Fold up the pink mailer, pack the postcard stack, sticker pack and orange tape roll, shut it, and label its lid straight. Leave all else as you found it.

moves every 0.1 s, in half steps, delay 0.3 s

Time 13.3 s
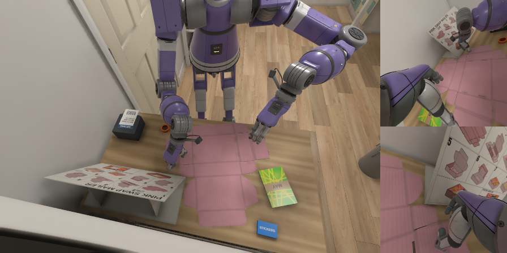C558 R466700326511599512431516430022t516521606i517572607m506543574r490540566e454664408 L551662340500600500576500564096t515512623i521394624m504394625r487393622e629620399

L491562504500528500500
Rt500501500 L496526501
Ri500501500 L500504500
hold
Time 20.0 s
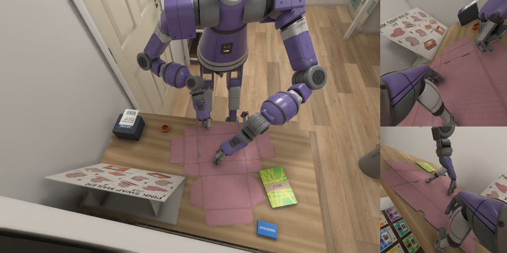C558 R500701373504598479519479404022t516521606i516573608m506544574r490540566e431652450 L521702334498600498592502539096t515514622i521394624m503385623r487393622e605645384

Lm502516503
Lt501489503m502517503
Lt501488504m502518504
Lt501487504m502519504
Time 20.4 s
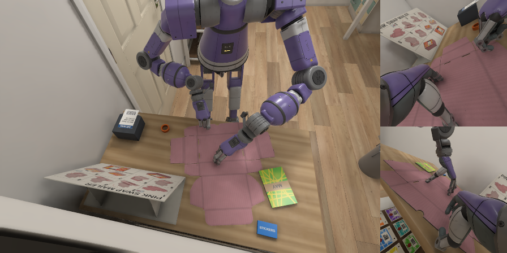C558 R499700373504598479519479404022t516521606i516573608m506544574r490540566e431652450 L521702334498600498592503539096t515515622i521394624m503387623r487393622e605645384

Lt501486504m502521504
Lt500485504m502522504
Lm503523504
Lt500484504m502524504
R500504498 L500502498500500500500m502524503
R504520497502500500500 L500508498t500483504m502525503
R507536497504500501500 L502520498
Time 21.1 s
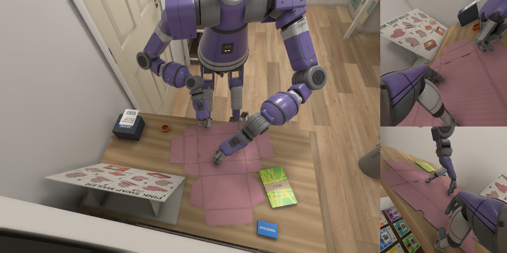C558 R499700373504598479519479404022t516521606i516573608m506544574r490540566e431652450 L521702334498600498592503539096t515515622i521394624m503388624r487393622e605645384

R509530492 L502530502t500490502m500506501
R504512487502500500500 L505536503t500490502m500503501
R499508484t501500501 L505538505m499499501
R498508480 L507538505t500489503m499496501
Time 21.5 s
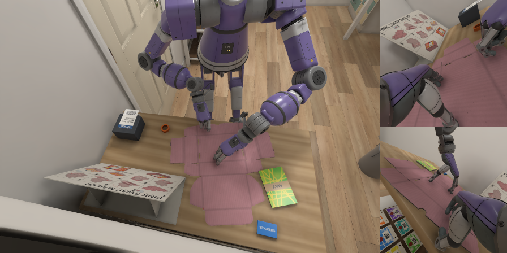C558 R500705373504598481519480404022t516521606i516573608m506544574r490540566e433654450 L520701333497600497592504539094t516509624i521394624m506407626r487393622e604645384

R498508478t501500501 Lm499493501
R499508474 Lt500489503m499491501
Rt501502501 Lm499489500
R498508480t501503501 Lt501492502m500487500
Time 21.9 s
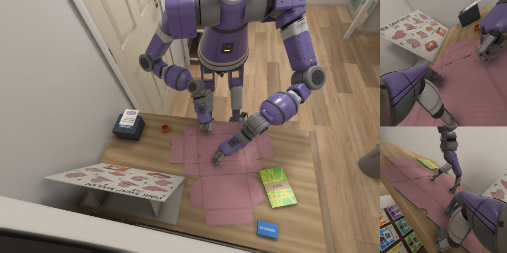C558 R501705372504598482519482403024t516520606i516573608m506544574r490540566e433654448 L520701333497600496592504539094t515510624i521394624m505408626r487393622e604645384

R499504482 Lt501493502m501485500
R499500482t501505501 Lt501494501m501484500
R499492482t501506500 Lt502495501m501484499
R499484482t501507499 Lt502496501m500484499
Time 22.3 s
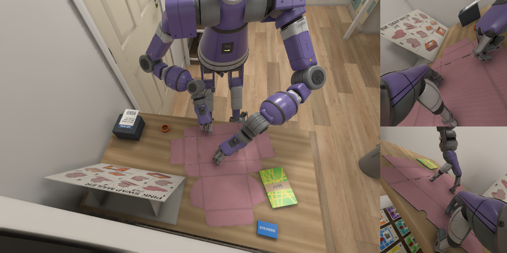C558 R501705370504598483519482403026t516518607i516573608m506544574r490540566e433655446 L520701333498600496592504539094t514508624i521394624m504404625r487393622e604645384

R501476482t500509498 Lm500491499
R501470484t500510497 Lt503495502
R501470482t500511496 Lm501500500
R500470480 Lt504496501m501502500
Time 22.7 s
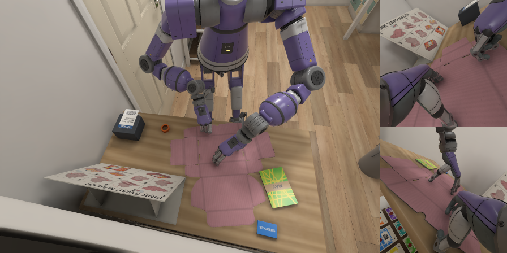C558 R500703369504598482519482403027t517516609i516573608m506544574r490540566e433655445 L520701333499600497592502539096t514510623i521394624m504387625r487393622e603645383

R501476484t500499500 Lm500504501
R500482490t500495501 Lt504496501m500505501
R499506518e492492512 Lm500506501
R499532549e491488540 Lm500508502
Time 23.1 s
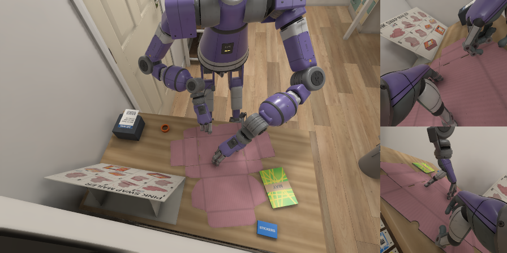C558 R501697366504598481519481404017t517526605i516573608m506544574r490540566e433654443 L520701333499600497592502539096t514511623i521394624m504386624r487393622e603645383

R501550551e498492545 Lt505495502m500509502
R503554526 Lt505494502m500510502
R501536508 Lm501511502
R500514498 Lm501512503
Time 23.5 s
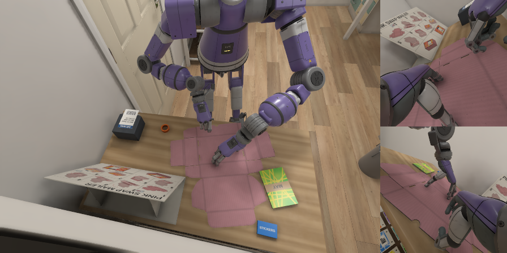C558 R500699372504598482519481404022t517521606i516573608m506544574r490540566e432653448 L519701333499600497592502538096t514512623i521394624m504387624r487393622e603645383

R499504476 Lt506493502m501512503
R499498451 Lm500513503
R500478445496500499500 Lm500513502
R499454453489500498500t499500501 Lm501514502
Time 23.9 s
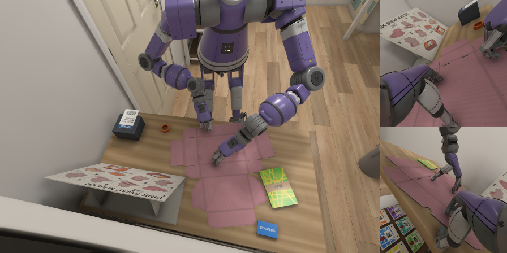C558 R500705373504598481519481404022t517521606i516573608m506544574r490540566e433654449 L519701332499600497592502538096t514512623i521394624m504389624r487393622e603645383

R502444447487500498500t499503499 Lt507492502
R503450438489500498500t500506497 Lt508491503
R502472435492500500500t500504498 Lt509491503m503510502
R500490435492500500500t500501499e508508458 Lt509490503m503509503
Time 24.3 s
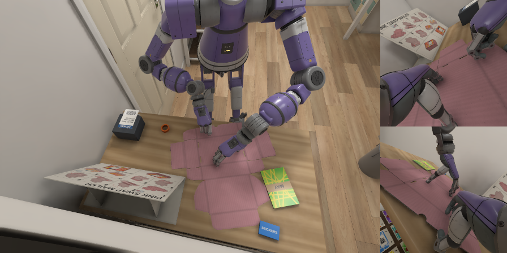C558 R500701366504598479518479404027t516516609i516573608m506544574r490540566e433654445 L520701332498600496592503539096t513513623i521394624m502393624r487393622e603645384

R500508435491500498500e511508461 Lt509489503
R501520441493500497500
R501518461496500499500 Lt509489503m503509502
Lt509489503
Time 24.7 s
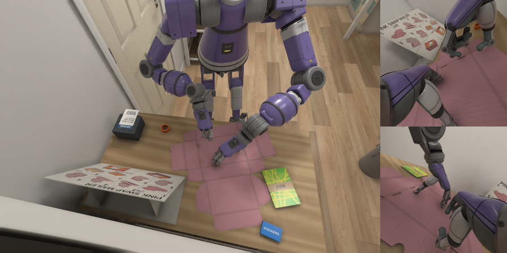C558 R501694351505596472518471406022t516522606i516573608m506544574r490540566e435656434 L520701332498600496592504538096t514513623i521394624m503395625r487393622e604645384

R498502498 Lm503508502
Lt509488503
Lt510489503
R500500502 Lt510490503
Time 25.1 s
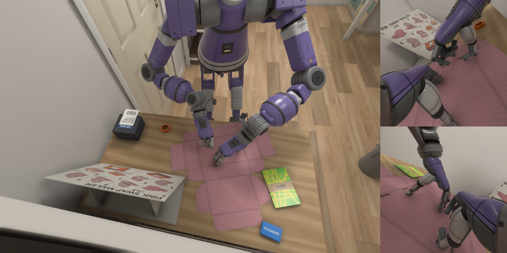C558 R501697344506595469518469407022t516521606i516573608m506544574r490540566e437657432 L520701332498600496592504538096t514513623i521394624m504395626r487393622e604645384

R499488527496496499500 Lm503508502
R496474556491492498500 Lt510491502
R487476570489484496500 Lm502507501
R472488568489474496500 Lt509492502
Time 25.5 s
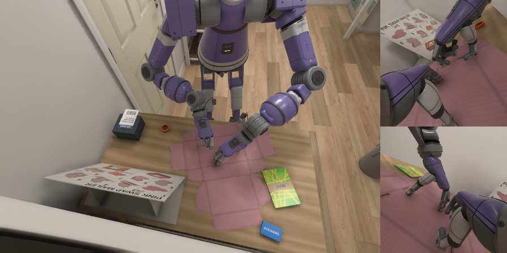C558 R501697345506595469518469407022t516521606i516573608m506544574r490540566e437657432 L520701332498600496592504538096t514512623i521394624m504394626r487393622e604645384

R452500550491472498500
R436506530496474499500 Lt510493502
R426508516500476500500 Lt510494501m502506502
R424508508502478502500 Lt510495501
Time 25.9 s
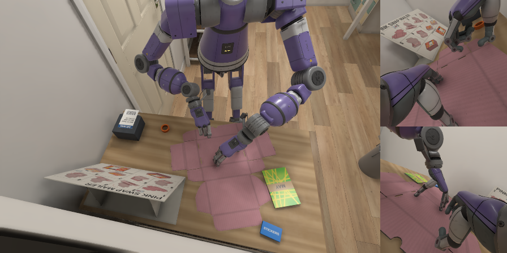C558 R497692359513592463530461413022t516521606i516573608m506544574r490540566e423645445 L520701332498600496592504538096t515513622i521394624m504395625r487393622e604645384

R449504501502486502500 Lt509496501
R480502500 Lt510496501
R498502498502500500500 Lt509496501m502506502
R500502498
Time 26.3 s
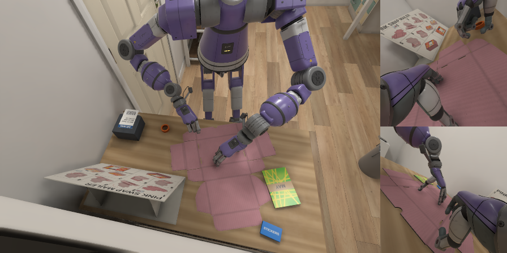C558 R482693362518592465544461419022t516521606i516573608m506544574r490540566e412629446 L520701332498600496592504538096t515513622i521394624m504394625r487393622e604645384

Lt508496501m502505502
Lm502505501
Lt507496500
R500502500
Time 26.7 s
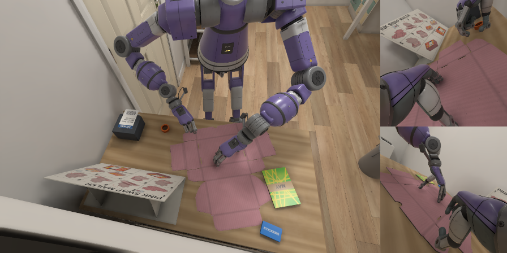C558 R482694362519592466545461419022t516521606i516573608m506544574r490540566e412629445 L520701332498600496592504538096t515513622i521394624m504394626r487393622e604645384

Lt508496501
R500502500 Lt504495501
Lt503495501
Lt505495502m503504502
Lt504495501
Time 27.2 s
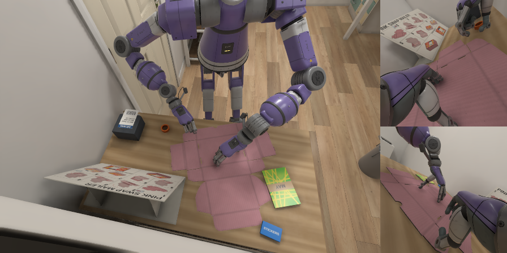C558 R482694362519592466545461419022t516521606i516573608m506544574r490540566e412629446 L520701332498600496592504538096t514513622i521394624m504394625r487393622e604645384

Lt505495502
Lt505494502
hold
hold
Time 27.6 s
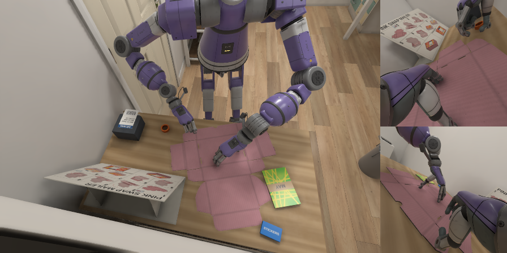C558 R482694363519592466545461419022t516521606i516573608m506544574r490540566e412629446 L520701332498600496592504539096t513513622i521394624m504394625r487393622e604645384

hold
Lm503503502
hold
Lt505495501
hold
hold
Lt505495501
Lm503504501
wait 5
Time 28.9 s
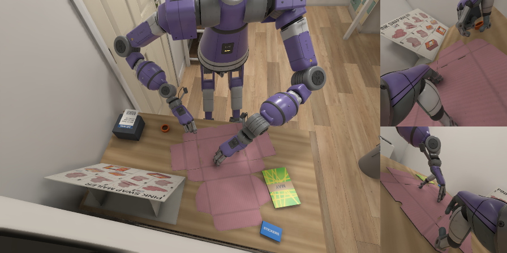C558 R482694363519592466545461419022t516521606i516573608m506544574r490540566e412629446 L520701332498600496592503539096t514513622i521394624m504394625r487393622e604645384

hold
Lm504504501
hold
R502496500500502500500
R515476503504506501500e493488485
R532462510509512504500 Lm503504501
R550476517516520507500
R561506523520524507500
R563526523520522507500
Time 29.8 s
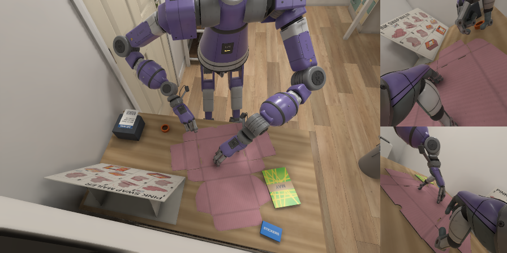C558 R484690363517593467543463417022t516521606i516573608m506544574r490540566e412628445 L520701332498600496592503539096t514513622i521394624m504393625r487393622e604645384

R554540518518518507500
R530552511
R511562504504504501500
R502558498502500502500e514516501 Lm502504502
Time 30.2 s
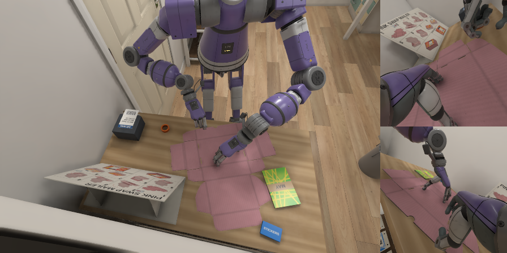C558 R497693369507597479529477407022t516521606i516573608m506544574r490540566e422644443 L520701332498600496592503539096t514513622i521394624m504393625r487393622e603645384

R500548492504500501500
R499528486
R501510484
R499508482t501500501
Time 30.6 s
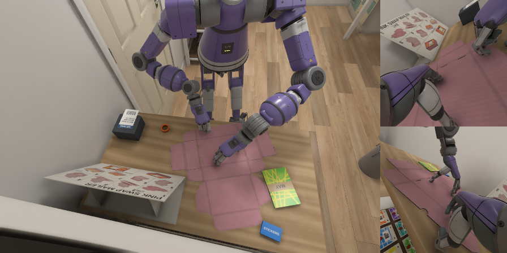C558 R498705369506598481528481406022t516521606i516573608m506544574r490540566e427650444 L520701332498600496592503539096t514513622i521394624m504393625r487393622e604645384

R498508480
R498508480t501499502
R500508478
Rt500501502
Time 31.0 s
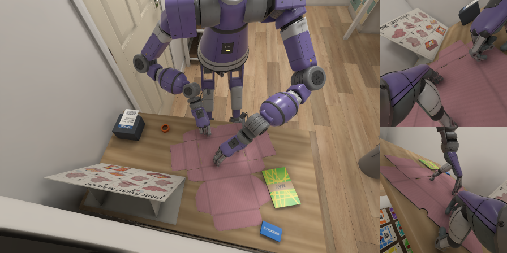C558 R499705367506598483528482406023t516521605i516573608m506544574r490540566e428650441 L520701332498600496592503539096t513512622i521394624m504393625r487393622e604645384

hold
R499504484t500504501 Lm503505502
R499500482
R501492482t499506500
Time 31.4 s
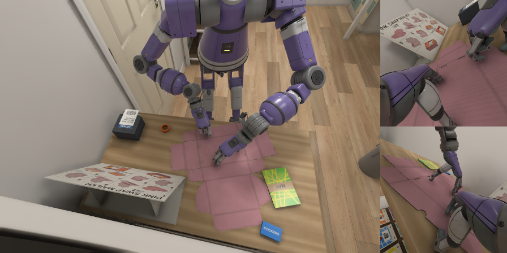C558 R499705366505598483528482406026t517518607i516573608m506544574r490540566e428651440 L520701332498600496592503539096t513512622i521394624m504393625r487393622e604645384

R501482482t499508499
R501474482t498510498 Lm503505501
R500470480t499512496 Lm504505501
R500470478t499513495
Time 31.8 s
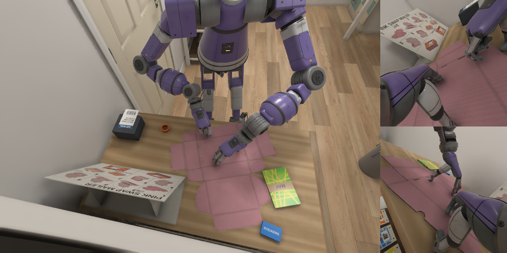C558 R499703365505598483528482406029t517515609i516573608m506544574r490540566e428651439 L520701332498600496592503539096t513512622i521394624m504393625r487393622e604645384

R501470475t500514494
R501472473
R500486490t501500500
R497510527t500494502 Lm502505502
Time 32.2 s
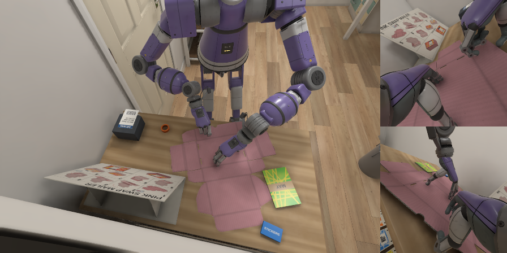C558 R499698363506598482528481406024t516520607i516573608m506544574r490540566e427650438 L520701332498600496592503539096t513512622i521394624m504394625r487393622e604645384

R494536554
R495552548
R498552521e506502521
R499534504e505504505
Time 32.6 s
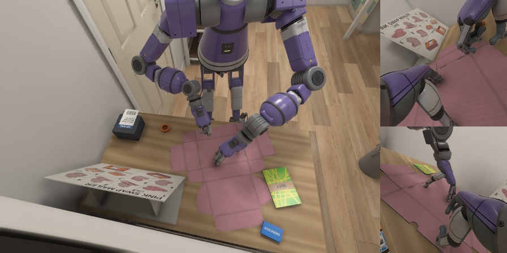C558 R498699366506598482528481406021t516523606i516573608m506544574r490540566e426649441 L520701332498600496592503539096t513512622i521394624m505394625r487393622e604645384

R499512494
R501504471 Lm502505501
R505496448
R504474446496500499500t500499501
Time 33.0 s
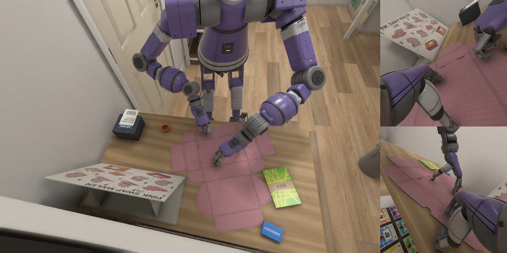C558 R498705369506598482528481406022t516522605i516573608m506544574r490540566e427649443 L520701332498600496592503539096t513512622i521394624m504394625r487393622e604645384

R503452451489500498500
R508444444487500496500t500504499
R510452433487500496500t500506497
R506476436491500498500
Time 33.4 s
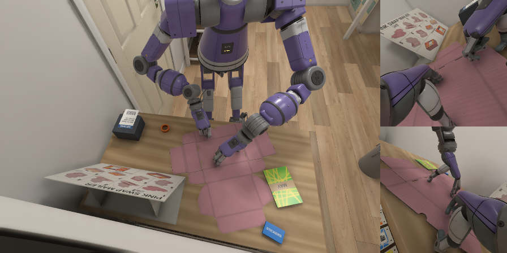C558 R498701362506598480528479406028t516516609i516573608m506544574r490540566e428651438 L520701332498600496592503539096t511512622i521394624m504394625r487393622e604645384

R504492436493500497500e513508459 Lt508496502m502504502
R507510438493500497500e518510464
R506520444493500497500
R504518467496500499500t500499500
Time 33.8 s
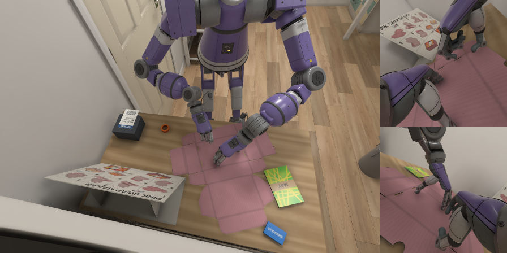C558 R500694349508596474527473408022t516521606i516573608m506544574r490540566e430652432 L520701332498600496592503539096t511512622i521394624m504394625r487393622e604645384

Lt509495501
Lt509496501
Lm502502501
Lt508496501
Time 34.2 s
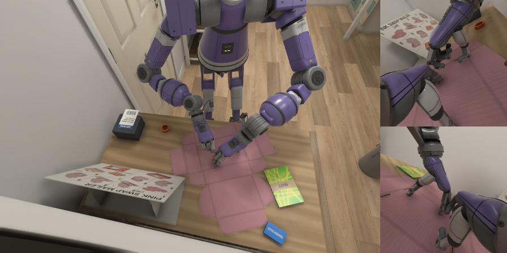C558 R501697340509595470527469409022t516521606i516573608m506544574r490540566e433654426 L520701332498600496592504539096t511512622i521394624m504395626r487393622e604645384

R497498505498498500500
R496484531496496499500
R489474559491490496500
R476478570489482496500
R463490562489474496500
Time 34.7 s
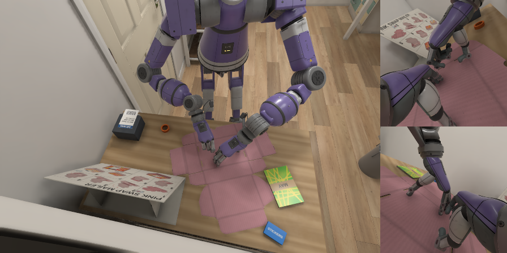C558 R501697341509595470527468409023t516521606i516573608m506544574r490540566e433654427 L520701332498600496592503539096t511512622i521394624m504394625r487393622e604645384

R445500541493472497500
R430508519498474498500
R421510505502476500500
R428508497502480500500
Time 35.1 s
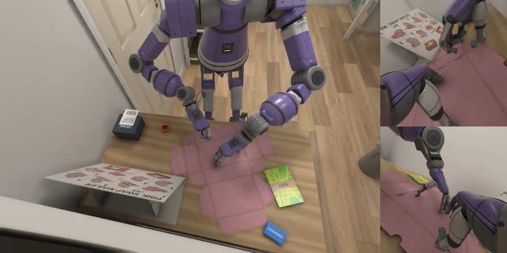C558 R497692354515592464537461416023t516521606i516573608m506544574r490540566e423645438 L520701332498600496592503539096t511511622i521394624m504394625r487393622e604645384

R453504497502488500500
hold
hold
hold
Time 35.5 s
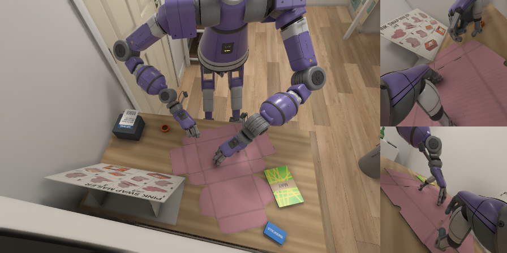C558 R483693356522592467551460423023t516521606i516573608m506544574r490540566e412629438 L520701332498600496592503539096t511512622i521394624m504394625r487393622e604645384

hold
R500502498
hold
hold
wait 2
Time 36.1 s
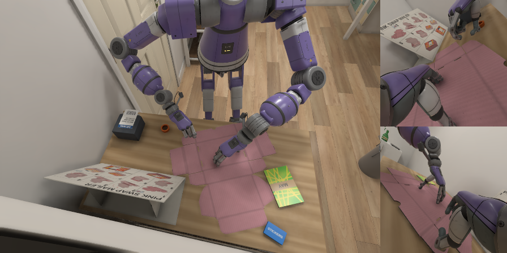C558 R480694356522592468552461424023t516521606i516573608m506544574r490540566e410626438 L520701332498600496592503539096t511512622i521394624m504394625r487393622e604645384

Lt509496501
Lm502502501
hold
hold
hold
Lm502503501
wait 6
Lm502503502
hold
hold
hold
hold
Lt509496502
hold
Lm502503501
hold
hold
Lt510495501
Lm502502501
Lm502502501
hold
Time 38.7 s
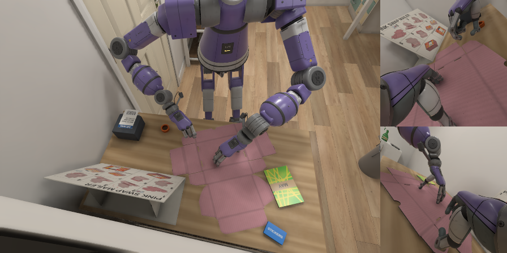C558 R480694356522592468552461424023t516521606i516573608m506544574r490540566e410626438 L520701332498600496592503538096t511512622i521394624m504394625r487393622e604645384

Lt509496501
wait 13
Lm502503502
hold
hold
L504520511
L504504511
L509494506506492499500m502504501
L514490497504484499500
L518494488504478497500t498502501m500502500
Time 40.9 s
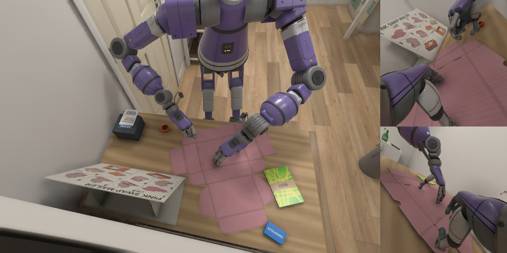C558 R480694356522592468552461424023t516521606i516573608m506544574r490540566e411626438 L521701332498600496592503538096t512510622i521394624m504393626r487393622e604645384

L520506486506476497500t496503501m499498499
L512518490504484497500t496503500m498498499
R503504504502502500500 L506526497t497502499m499498499
R520504519507514503500 L502524502m498498500
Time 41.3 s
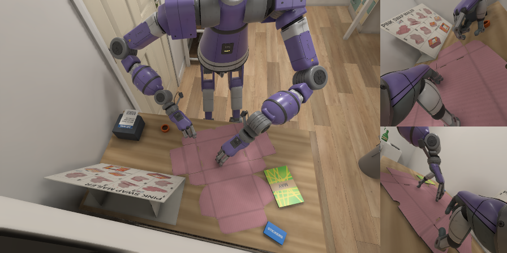C558 R480693356522592468552461424023t516521606i516573608m506544574r490540566e410626438 L523700332500600499588501547096t520508623i521394624m506396627r487393622e606645385

R539504533511526504500e519536523
R549502542511530506500e528550527 L503520504503504495500m498497501
R549502544513532506500e538560529 L501518506505508495500m498496501
R547504544513532506500e549568534 L501518508505510495500
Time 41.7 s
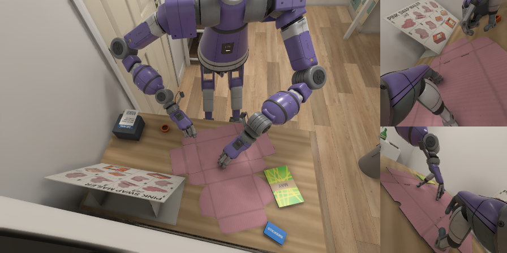C558 R483694359519593469548464420023t516521606i516573608m506544574r490540566e412630441 L524701330499600499585502553096t515512623i521394624m505396625r487393622e606646386

R547504542513532506500e559570534 L500518510505512493500m499495501
R546510540513530506500 L498518513505512493500
R545518532511524504500 L496518513505514495500m502495501
R538530519507514503500 L496518513505514495500m502496501
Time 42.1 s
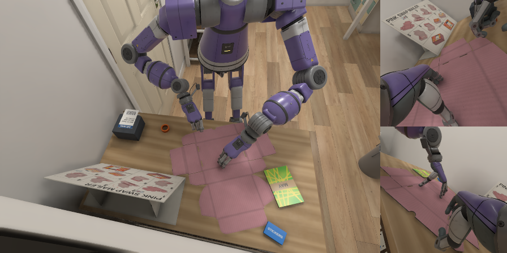C558 R493694368509596475529473408023t516521606i516573608m506544574r490540566e422643447 L524701331498600498587503549096t516512623i521394624m502396625r487393622e606645386

R527536505 L496518513505514495500t500499500m503497501
R516526497 L496518513505514495500m504499501
L497518515507514495500t500500499m504501501
R500502500 Lt500501499m505503501
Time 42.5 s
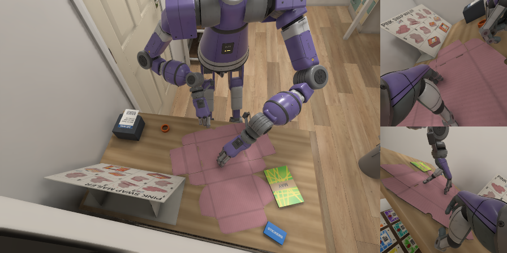C558 R500698374504598480516479403023t516521606i516573608m506544574r490540566e433653452 L524701332498600498590502543096t515513623i521394624m500391625r487393622e606645385

Lt500503499m505505502
L500520510505504493500t500503499m506507502
L500524510m506508502
L500528510m507509502
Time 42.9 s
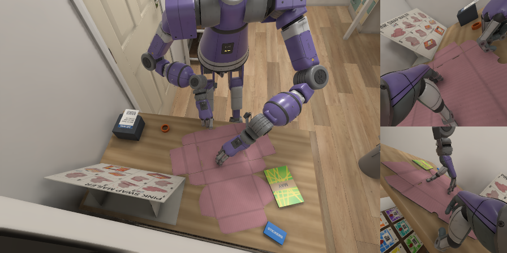C558 R502701374503598480515479403023t516521606i516573608m506544574r490540566e435655452 L523701333498600498593502537096t515513622i521394624m500388624r487393622e606644385

L502532510506504491500m507510503
Lm507510503
L504530511508504490500m508511504
Lm508512504
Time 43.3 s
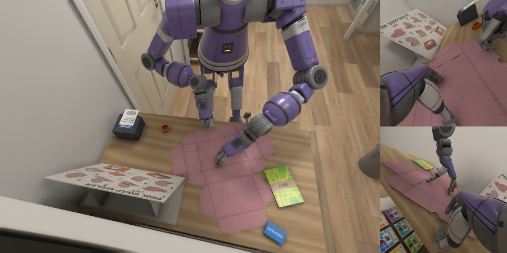C558 R502701374503598480515479403023t516521606i516573608m506544574r490540566e435655452 L523702333498600498593503537096t515516621i521394624m500389623r487393622e606644385

Lm508512504
R497498493 Lm508513504
R479484463 Lt498499500m508514504
R463468432 L503532516m508515504
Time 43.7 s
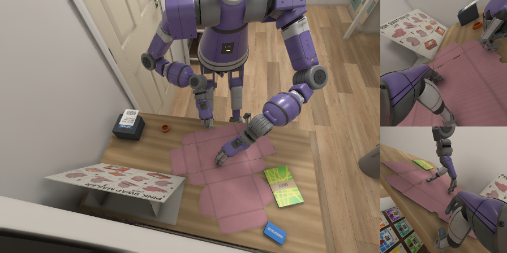C558 R502701374503598480515479403023t516521606i516573608m506544574r490540566e435655452 L523702332497600497593504538096t516517620i521394624m502390624r487393622e605644385

R454458417
R454458415e469480431 Lm507516504
R461464410504506499500e484490424 Lt498498501
R469474402508514499500e507504417 Lm506517504
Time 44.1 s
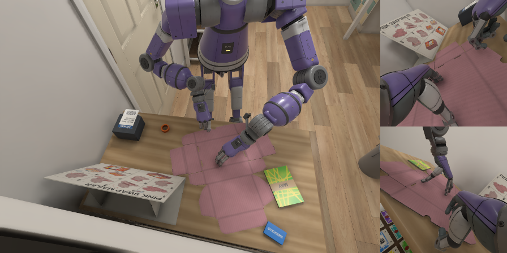C558 R498697365503598480515479403023t516521606i516573608m506544574r490540566e431653443 L523702332497600497592504538096t515517620i521394624m504390624r487393622e606644385

R483486399514520499500
R496498401520526498500 L505530515m506517503
R504502402522530498500 L505526513509506492500m506518503
R506502401522530498500 L504520511506506497500
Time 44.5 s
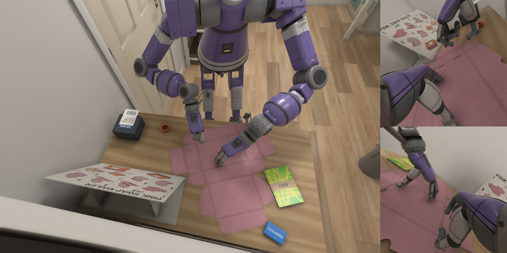C558 R490690346503599484509483402023t516521606i516573608m506544574r490540566e432653427 L523702332497600497592504538096t515517620i521394624m504391625r487393622e606645385

R504502404522528498500 L504514509504504499500m505518503
R503504406522530498500 L503508506502504502500m503516502
R505506406520530498500 L505504503501504504500m501513501
R505512407518528499500 L504500499499502504500t501498501m500508500
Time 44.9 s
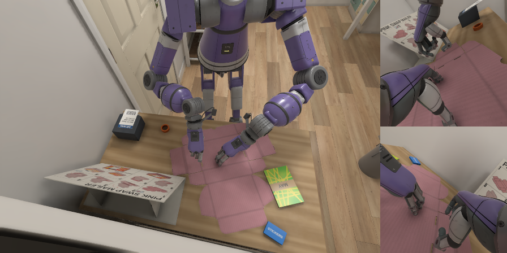C558 R491691329502600497491498400023t516521606i516573608m506544574r490540566e443657411 L523701332495600497593506537096t514518620i521394624m507394626r487393622e606645385

R505530430512518500500 Lm499502500
R504546455506510501500 L500502500500502502500t501499501m497492499
R501552475 Lm496488499
R501548484 Lm497489498
